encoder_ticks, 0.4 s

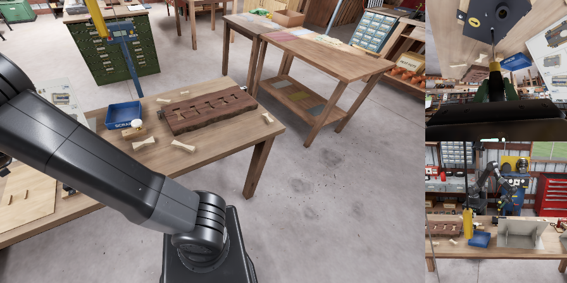R joints -75 45 78 -48 84 -53, 392 442 209, 65 -45 -62, 57 82 -1, 32. Torso joints 483. Base. Camera -92 -7 663, 66 -9 -74, -13 -99 0
1192,2559,2934,1500,3002,1445,32,483,0,0,2048

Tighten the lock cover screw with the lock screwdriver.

1196,2571,2907,1519,3036,1464,23,483,0,0,2048
